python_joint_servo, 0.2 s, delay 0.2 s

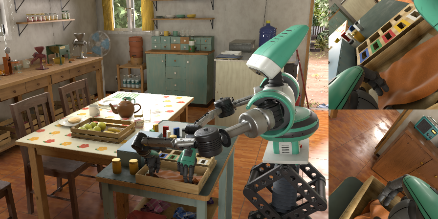R joints 77 -9 -90 74 77 -51 -13, 365 277 842, 1 -1 -100, -5 100 -1, 28, tips 15 25 124, 24 68 126, 6 68 125, -10 40 66, -22 39 60. L joints 79 53 -83 68 121 -72 -83, 544 277 843, 0 -1 -100, -3 100 -1, 28, tips 15 -26 124, 24 -69 126, 6 -69 125, -10 -40 66, -21 -39 60. Torso joints 241. Base. Camera -79 1595 1594, 38 -88 -29, -92 -39 -2
right.servo_j([1.352, -0.155, -1.567, 1.286, 1.342, -0.899, -0.219])
right.gripper.move(0.028)
right.move_thumb(0.015, 0.025, 0.124)
right.move_index(0.024, 0.068, 0.126)
right.move_middle(0.006, 0.068, 0.125)
right.move_ring(-0.010, 0.040, 0.066)
right.move_little(-0.022, 0.039, 0.060)
left.servo_j([1.387, 0.923, -1.442, 1.180, 2.103, -1.255, -1.453])
left.gripper.move(0.028)
left.move_thumb(0.015, -0.026, 0.124)
left.move_index(0.024, -0.069, 0.126)
left.move_middle(0.006, -0.069, 0.125)
left.move_ring(-0.010, -0.040, 0.066)
left.move_little(-0.021, -0.039, 0.060)
torso.move(0.241)
base.move(0.000, 0.000, 0.000)

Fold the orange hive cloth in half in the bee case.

right.servo_j([1.365, -0.158, -1.555, 1.295, 1.346, -0.914, -0.208])
right.gripper.move(0.029)
right.move_index(0.024, 0.069, 0.126)
right.move_middle(0.006, 0.069, 0.126)
right.move_ring(-0.010, 0.041, 0.065)
right.move_little(-0.021, 0.039, 0.059)
left.servo_j([1.399, 0.933, -1.435, 1.192, 2.101, -1.269, -1.441])
left.move_thumb(0.015, -0.025, 0.124)
left.move_index(0.023, -0.069, 0.126)
left.move_little(-0.021, -0.039, 0.059)
